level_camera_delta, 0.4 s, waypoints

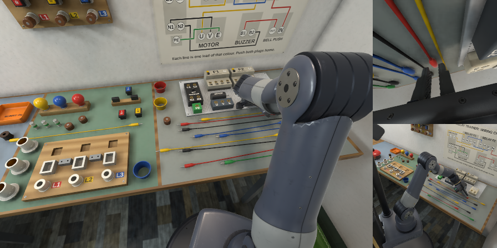R 370 518 475, 76 64 12, -15 0 99, 16. Base. Head 20 52. Camera 545, 0 79 61, 100 0 0

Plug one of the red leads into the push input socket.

R504512501500500500500 B500500500
